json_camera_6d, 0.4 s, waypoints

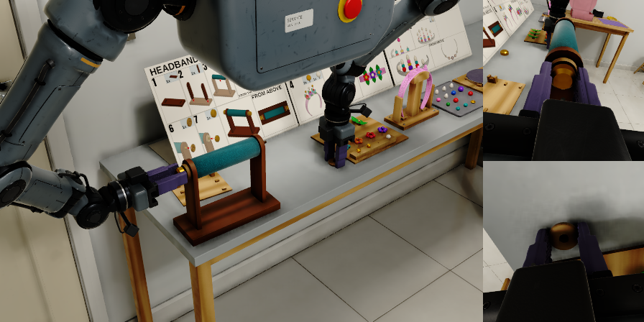R 259 -5 1634, 4 84 55, -54 -45 72, 35. L -142 30 1309, 84 -32 45, 55 45 -71, 29. Base. Camera 909, -3 -84 -55
{"right": {"position": [0.259, -0.005, 1.634], "rotation": [-0.844, 0.320, -0.431, -0.535, -0.445, 0.718], "gripper": 0.035}, "left": {"position": [-0.142, 0.030, 1.309], "rotation": [-0.027, -0.836, -0.549, 0.547, 0.447, -0.708], "gripper": 0.029}, "base": [0.000, 0.000, 0.000]}

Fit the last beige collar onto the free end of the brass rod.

{"right": {"position": [0.257, -0.015, 1.625], "rotation": [-0.844, 0.304, -0.441, -0.535, -0.446, 0.718], "gripper": 0.000}, "left": {"position": [-0.142, 0.030, 1.309], "rotation": [-0.027, -0.836, -0.549, 0.547, 0.447, -0.708], "gripper": 0.000}, "base": [0.000, 0.000, 0.000]}
